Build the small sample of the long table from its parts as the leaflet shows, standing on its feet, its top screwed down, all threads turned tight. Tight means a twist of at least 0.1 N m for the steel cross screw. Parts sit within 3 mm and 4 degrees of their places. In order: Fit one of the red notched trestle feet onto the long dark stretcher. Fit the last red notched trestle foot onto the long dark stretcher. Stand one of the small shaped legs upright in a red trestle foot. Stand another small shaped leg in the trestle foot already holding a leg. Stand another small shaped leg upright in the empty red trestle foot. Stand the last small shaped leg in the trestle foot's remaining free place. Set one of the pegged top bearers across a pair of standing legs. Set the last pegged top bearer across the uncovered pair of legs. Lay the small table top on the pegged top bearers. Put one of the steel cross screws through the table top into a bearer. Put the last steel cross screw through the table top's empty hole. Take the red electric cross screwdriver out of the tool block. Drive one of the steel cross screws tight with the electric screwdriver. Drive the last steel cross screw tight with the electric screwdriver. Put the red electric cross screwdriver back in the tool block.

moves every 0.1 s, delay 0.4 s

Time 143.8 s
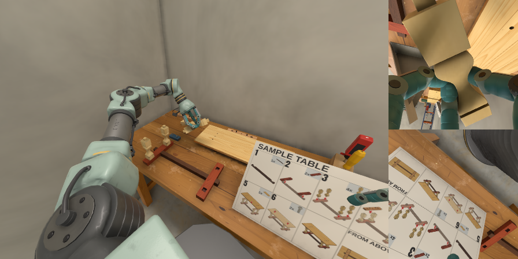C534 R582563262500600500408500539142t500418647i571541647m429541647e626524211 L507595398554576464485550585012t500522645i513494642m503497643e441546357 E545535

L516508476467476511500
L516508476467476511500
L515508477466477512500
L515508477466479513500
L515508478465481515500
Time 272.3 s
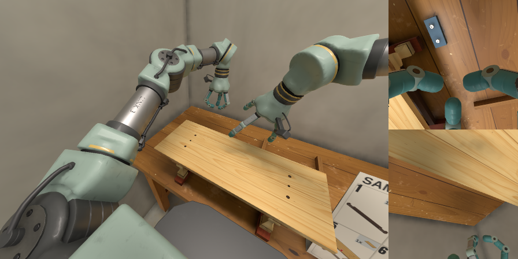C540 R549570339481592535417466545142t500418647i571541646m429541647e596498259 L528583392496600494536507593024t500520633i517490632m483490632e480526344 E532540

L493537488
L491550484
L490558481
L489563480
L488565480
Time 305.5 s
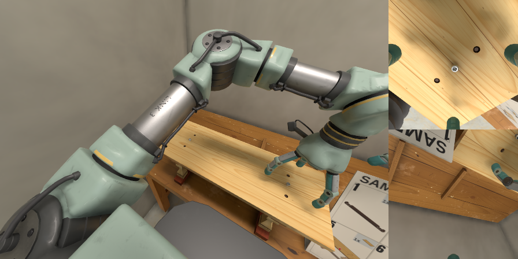C540 R614555302481592535417466544142t500418647i571541646m429541647e625505210 L572584299493600500571505571140t500578648i568461647m432461648e510515324 E532540

L493497503499497500500t500487500i490506500m510506500
L486495508499494500500i490506500m510506500
L474490517497488500500t500491499i491505499m509505499
L461486526496481500500t500494500i490505500m509505500
L449482534494475500500t500495500i490506500m510506500
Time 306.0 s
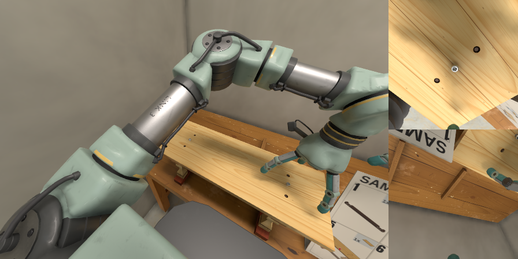C540 R614555302481592535417466544142t500418647i571541646m429541647e625505210 L571583299493600500570505571135t500575647i566462647m434462647e510515325 E532540

L441480538494471500500t500495500i489506500m510506500
L437478541493470500500t500494500i490506500m510506500
L435478541493469500500t500493500i490506500m510506500
L435478541493469501500t500492500i490506500m510506500
L435478541494469501500t500491500i496502500m504502500
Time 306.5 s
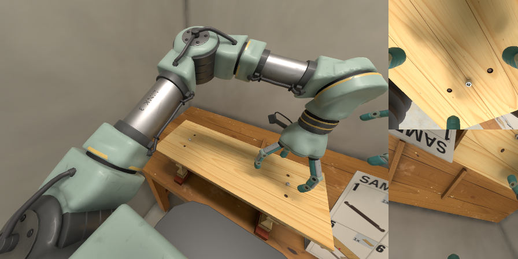C540 R614555302481592535417466544142t500418647i571541646m429541647e625505210 L559579308494600494553508584106t500564647i552470647m448470647e492514335 E532540

L435478541495469503500t500491500i496502500m504502500
L435478542495469503500t500492500
L435479542496469505500t500499500i497502500m503502500
L436479542496469505500t500496500i492505499m508505499
L436478541497469506500t500499500i499501500m501501500
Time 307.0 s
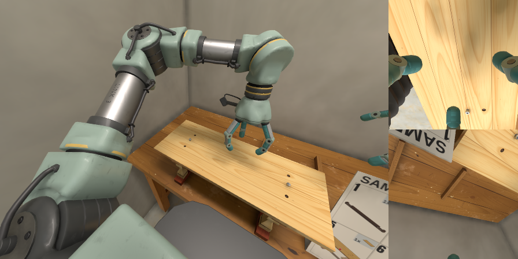C540 R614555301481592535417466544142t500418647i571541646m429541647e626505210 L532570326500598482508518598078t500550647i539477647m460477647e461513343 E532540

L437478540497470505500t500494499i496502499m505502499
L441480537497472505500t500497500i504498500m497498500
L448482533497476505500
L460486525498481504500
L473490517499487503500
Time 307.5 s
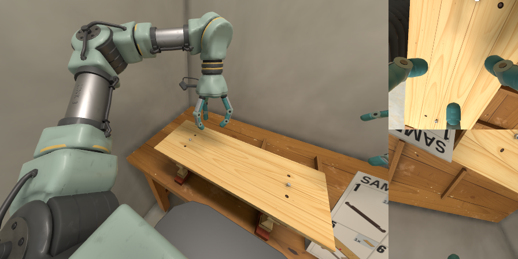C540 R614555301481592535417466544142t500418647i571541646m429541647e626505210 L509562341502597478469522593067t500546647i534481646m466481646e436513341 E532540

hold
L494497503
hold
hold
hold
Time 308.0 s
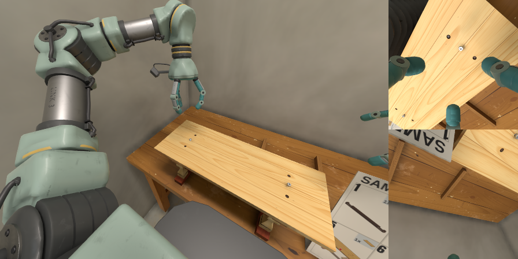C540 R614555302481592535417466544142t500418647i571541646m429541647e626505210 L491557353505597475443523579069t500543647i537479646m463479646e426513337 E532540

hold
hold
L500499498
hold
L501499498
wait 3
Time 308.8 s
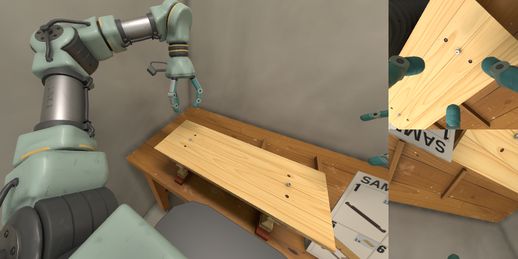C540 R614555302481592535417466544142t500418647i571541646m429541647e626505210 L491556353504597475442522578069t500543647i537479646m463479646e426513337 E532540

B499499499
B493493490
L499498498 B482483475
B470473460
B463467451
B462465449
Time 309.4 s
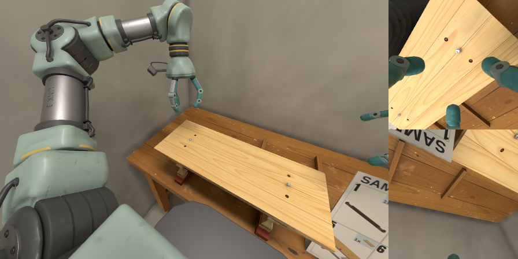C540 R614555301481592534417466545142t500418647i571541646m429541647e627505208 L491557353504597475442523578069t500543647i537479646m463479646e426513336 E532540

B466469454
B475477465
B488488482
B499495491
B505495488
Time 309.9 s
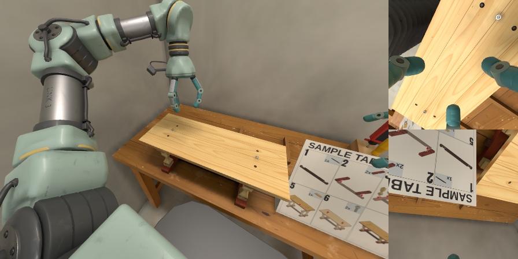C539 R614554301481591536417465544142t500418647i571541646m429541647e625505212 L490555353504597476442521578069t500543647i537479646m463479646e424513340 E532540

B510490478
B514484467
B517478456
B520473446
B523470438
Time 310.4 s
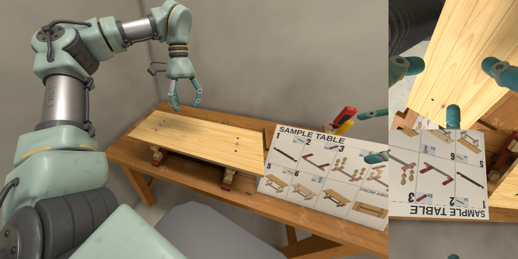C540 R615554302482592534417467545142t500418647i571541646m429541647e628505209 L491557354505597475442523578069t500543647i537479646m463479646e429513336 E532540

B526467432
B528464427
B529462423
B529461420
L502497495 B529460419
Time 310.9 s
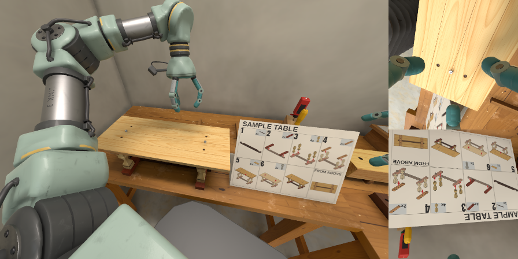C540 R614555302481592535417466545142t500418647i571541646m429541647e628505207 L491556353504597476442522578069t500543647i537479646m463479646e431513340 E532540

B529460420
B529462423
B527465428
B525468434
B522471441
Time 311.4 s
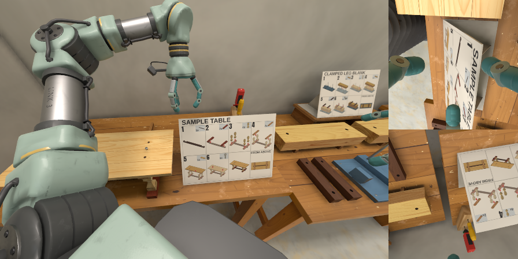C540 R614555301481592535417466545142t500418647i571541646m429541647e628505206 L491556353504597475442522578069t500543647i537479646m463479646e431513339 E532540

B519475450
B516480459
B512486469
B508491480
B504496491
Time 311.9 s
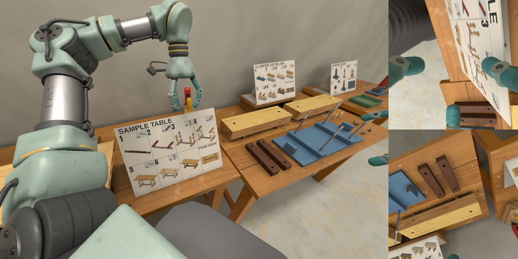C540 R614555301481592535417466544142t500418647i571541646m429541647e627505207 L490556353504597475442522578069t500543647i537479646m463479646e428513338 E532540

B507503492
B516511483
B528517470
B538522460
B543525455
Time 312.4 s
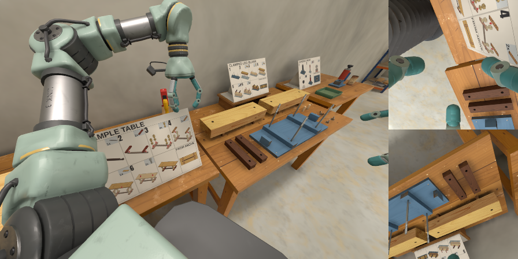C539 R613554302481592535417466544142t500418647i571541646m429541647e625505211 L490556353504597476442522578069t500543647i537479646m463479646e425513338 E532540

B543525455
B538521460
B528516469
B515509483
hold
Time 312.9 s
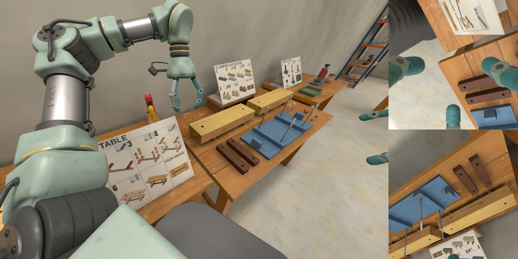C540 R614555302481592534417466545142t500418647i571541646m429541647e626505210 L491557354504597475442523578069t500543647i537479646m463479646e426513336 E532540

hold
hold
hold
hold
hold
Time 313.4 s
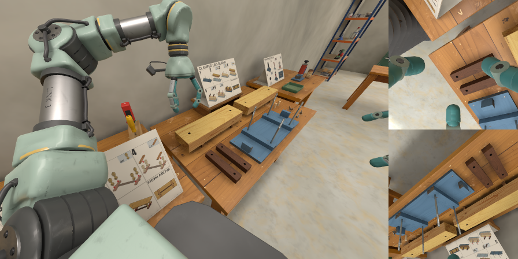C540 R614554300481592535417466544142t500418647i571541646m429541647e626505208 L490556352504597475442522578069t500543647i537479646m463479646e425513336 E532540

hold
hold
hold
hold
hold
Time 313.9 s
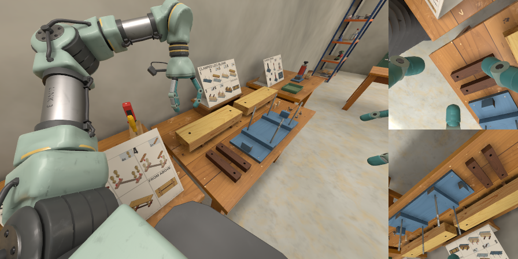C540 R614555302481592535417466545142t500418647i571541646m429541647e626505210 L491557353504597475442522578069t500543647i537479646m463479646e426513337 E532540

hold
hold
L494500502500498500500
L488501505500495501500
L476504513501489502500
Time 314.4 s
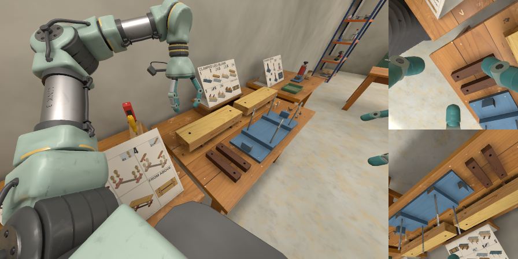C540 R614555302481592535417466544142t500418647i571541646m429541647e626505210 L491556353504597475442522578069t500543647i537479646m463479646e426513338 E532540

L465507521501484504500
L453511529501478505500
L444513535501474506500
L439514538502472506500
L437514539502471507500
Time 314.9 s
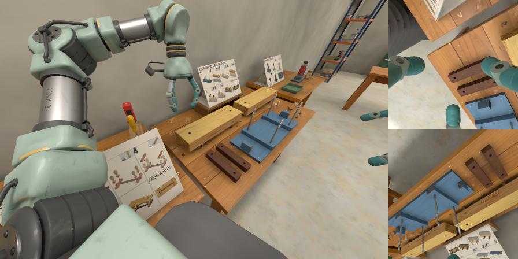C540 R614555302481592535417466544142t500418647i571541646m429541647e626505210 L486557356505597476436521574069t500543647i537479646m463479646e422515337 E532540

L437515539502471507500
L438515539502471507500
L438515539503471506500
L438515539504471506500
L438515539506471506500
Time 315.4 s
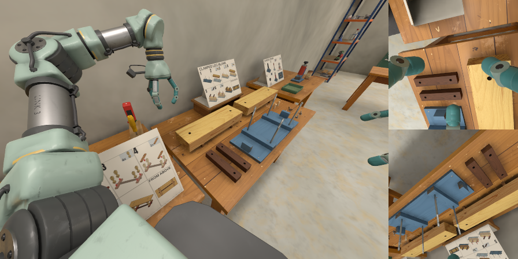C540 R614554302481592535417466544142t500418647i571541646m429541647e626505210 L462564372505598480410514542069t500543647i537479646m463479646e411520333 E532540

L438515539507470506500
L438514539508470505500
L438514539508470505500e504517509
L439514539508470505500e511517513
L442514537507471505500
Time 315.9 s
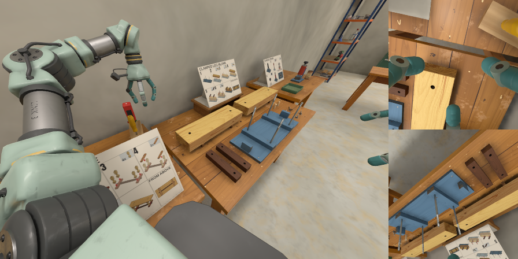C540 R614555302481592535417466544142t500418647i571541646m429541647e626505210 L439570388505599486400506508069t500543647i537479646m463479646e407525332 E532540

L454511530506477504500
L469506520505485503500
L484502510503492502500
hold
hold
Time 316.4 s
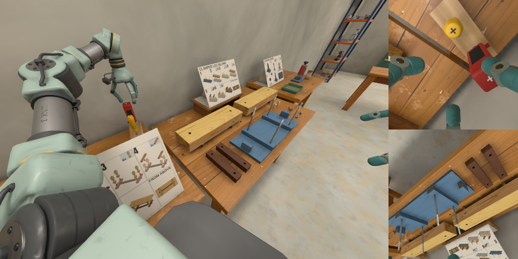C540 R614555302481592535417466544142t500418647i571541646m429541647e626505210 L413577405502600497407501464069t500543647i537479646m463479646e411530337 E532540

hold
hold
hold
hold
hold
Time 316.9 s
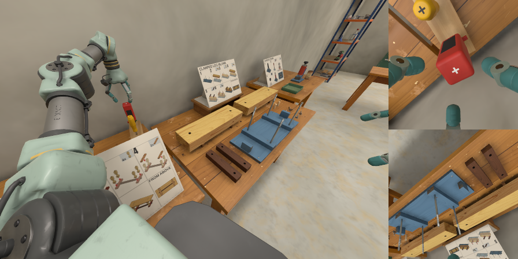C540 R614554302481592535417466544142t500418647i571541646m429541647e626505210 L408578408500600500410500457069t500543647i537479646m463479646e414531339 E532540

L502498496
hold
hold
L501498497
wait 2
L501502498
L500508498
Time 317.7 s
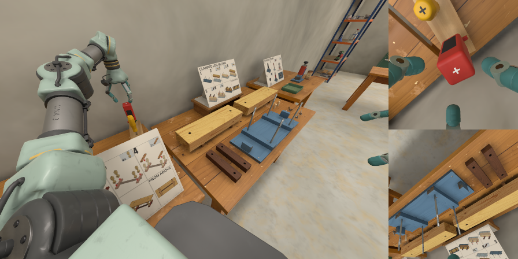C540 R614555302481592535417466544142t500418647i571541646m429541647e626505210 L409578408500600500409500458069t500543647i537479646m463479646e413531338 E532540

L500517497
L500525497
L500532497
L500537498
L501539498
L500539498
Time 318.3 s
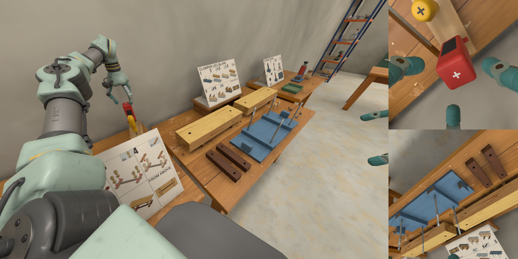C540 R614555302481592535417466544142t500418647i571541646m429541647e626505210 L409582408500600500409500458069t500543647i537479646m463479646e411534338 E532540

L501535498
L500530498
L501522498
L500515498
hold
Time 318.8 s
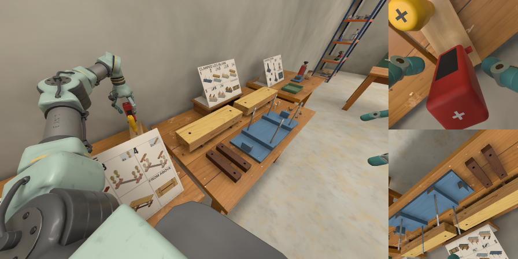C540 R614555302481592535417466544142t500418647i571541646m429541647e626505210 L409600408500600500409500458069t500543647i537479646m463479646e407542337 E532540

hold
hold
Lt500496500i497502500m503502500
Lt500495500i496502500m504502500
Lt500495500i496502500m504502500
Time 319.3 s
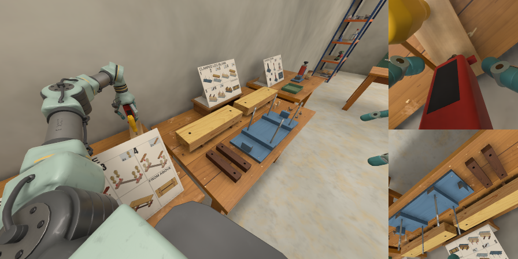C540 R614555302481592535417466544142t500418647i571541646m429541647e626505210 L409605408500600500409500457069t500543647i537479646m463479646e406545337 E532540

Lt500495500i496502500m504502500
Lt500494500i496502500m504502500
Lt500494500i496502500m504502500
Lt500494500i496502500m504502500
Lt500494500i496502500m504502500
Lt500494500i496502500m504503500
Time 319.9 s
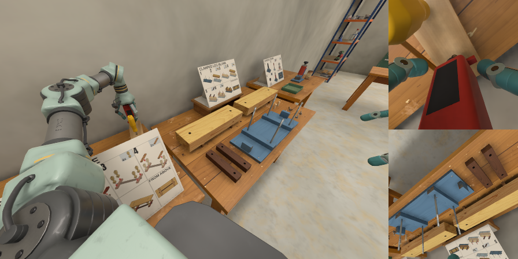C540 R614555302481592535417466544142t500418647i571541646m429541647e626505210 L409605408500600500409500458056t500535647i532482646m469482646e406545337 E532540

Lt500500499i496502500m499500500
Lt500501499i496502500m499500500
Lt500489496i489507496m513508495
Lt500478491i477513488m526515488
Lt500471486i468518480m535520480
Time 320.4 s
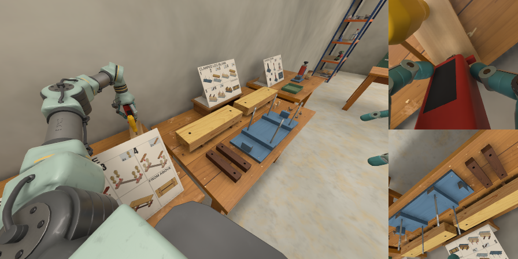C540 R614555302481592535417466544142t500418647i571541646m429541647e626505210 L409605408500600500409500457047t500529647i527484647m471483647e406545337 E532540

Lt500473487m533519481
L501494498
L501490498t500475488
L501481498
L501472498
L501462498
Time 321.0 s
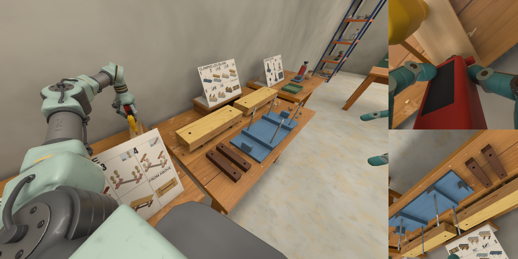C540 R614555302481592535417466544142t500418647i571541646m429541647e626505210 L409605408500600500409500457041t500525645i525486646m473484646e406545337 E532540

L501457498
L502457498
L501461498
L501469497
L501478497
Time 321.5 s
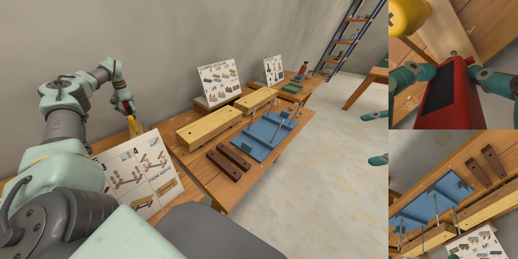C540 R614554301481592535417466544142t500418647i571541646m429541647e627505210 L409595408500600500409500458041t500525645i525486646m473484646e408540337 E532540

L501487497
L500492498
hold
Li469517481m533518481
hold
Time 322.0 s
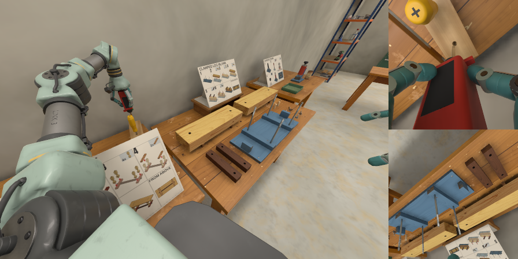C540 R614555301481592535417466544142t500418647i571541646m429541647e626505210 L409584408500600500409500458041t500525645i525485646m473484646e410535337 E532540

hold
L503494497
L506489495500499500500
L515473492500496500500
L524458488500494500500
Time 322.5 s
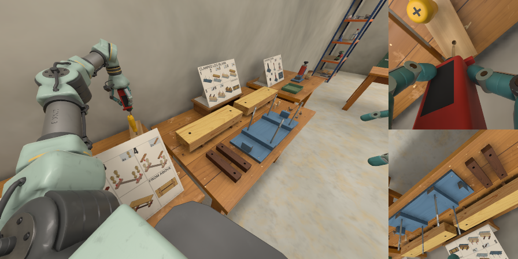C540 R614555301481592535417466544142t500418647i571541646m429541647e626505210 L409584408500600500409500457041t500525645i525485646m473484646e411535338 E532540

L531446485501492500500
L534441483501491500500
L534440483500491500500i468516481m533518481
L534440483500491500500
L531444485500493500500
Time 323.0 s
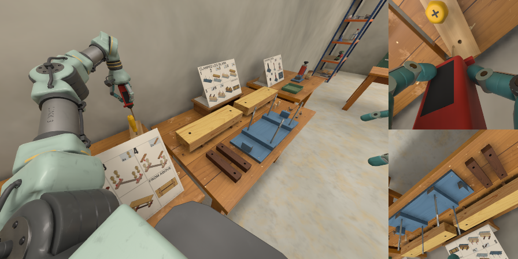C540 R614555301481592535417466544142t500418647i571541646m429541647e627505210 L416571405500600500412500452041t500525645i525485646m473484646e411529336 E532540

L528450486500494500500
L521462489500495500500
L515472491
L508484494
L504491496
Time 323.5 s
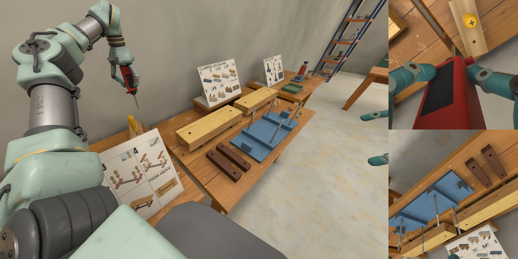C540 R614555301481592535417466545142t500418647i571541646m429541647e626505210 L428552400500600501418501443041t500524645i525485646m473484646e416517334 E532540

hold
hold
hold
B498500505
Li468516481m534517481 B493501513
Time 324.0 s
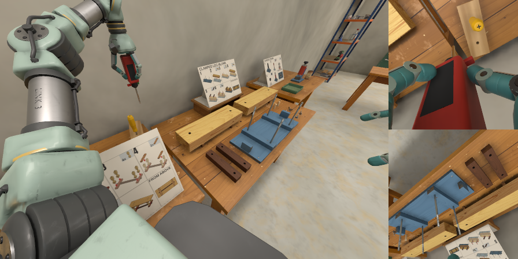C540 R614555301481592535417466544142t500418647i571541646m429541647e626505210 L431545398500600500419501441041t500524645i525485646m473484646e419513334 E532540

B488501523
B483502532
B479502540
B475502548
B471502556
B468502563
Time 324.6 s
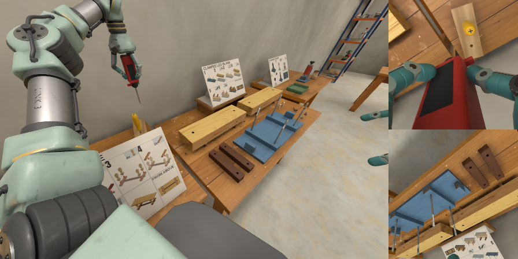C540 R614555301481592535417466544142t500418647i571541646m429541647e625505209 L431545398500600500419500441041t500524645i525485646m473483646e417513333 E532540

B465502569
B462503574
B460503578
B458502581
Li467515481 B457502582
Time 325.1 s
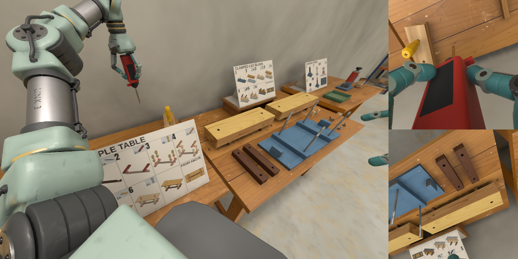C540 R614555301481592535417466545142t500418647i571541646m429541647e625505211 L431545398500600500419500441041t500524645i525485646m473483646e414513329 E532540

B457502582
B458502582
B459502581
B460502578
B462502573
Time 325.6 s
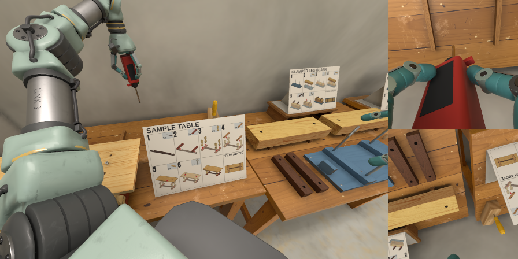C540 R614554301481592535417466545142t500418647i571541646m429541647e627505209 L432545398501600500419501441041t500524645i524484646m473483646e419513333 E532540

B465503568
B468503563
B471502556
B475502548
B479502540
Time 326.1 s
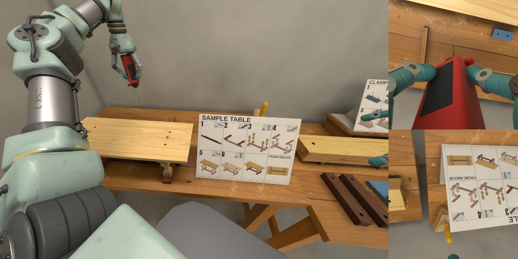C540 R614554301481592535417466545142t500418647i571541646m429541647e626505212 L432545398501600500419501441041t500524645i524484646m473483646e415513330 E532540

B484501532
B489501522
Lt501477489i466515481m535517480 B493501513
hold
hold
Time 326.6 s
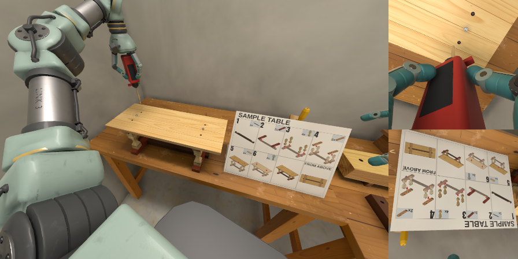C540 R615554302481592535417466545142t500418647i571541646m429541647e627505211 L432545399501600501419501441041t500524645i524484646m473483646e418513333 E532540

hold
hold
hold
L507499497
L516502498500501500500
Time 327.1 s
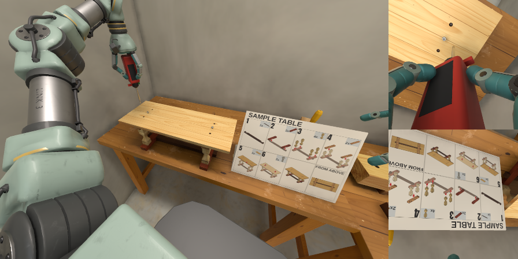C540 R614555302481592535417466545142t500418647i571541646m429541647e626505210 L432545399500600500419500441041t500524645i524484646m473483646e419513334 E532540

L519511498
L515518499
L508522498
L503521498
L501514497t501478489i465516479
